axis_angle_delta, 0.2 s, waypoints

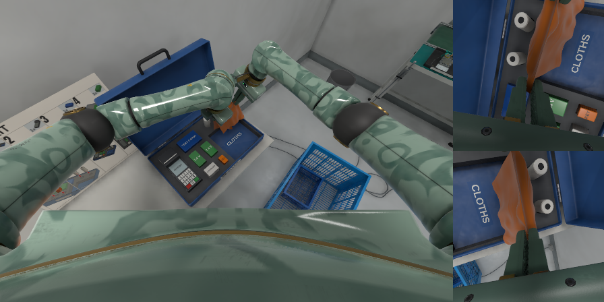R 569 -38 158, 11 36 -93, 67 67 33, 3. L 495 46 162, 36 12 -93, -66 -67 -34, 8. Base. Head 0 63. Camera 96 0 670, 45 0 -89, 0 -100 0

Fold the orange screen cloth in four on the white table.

right position: 0.1 0.0 -0.1; rotation: -0.06 -0.68 -0.74 0.6; gripper: 0.5
left position: -0.1 0.1 -0.2; rotation: 0.75 -0.18 0.64 0.1; gripper: 0.5
base: 0.0 0.0 0.0
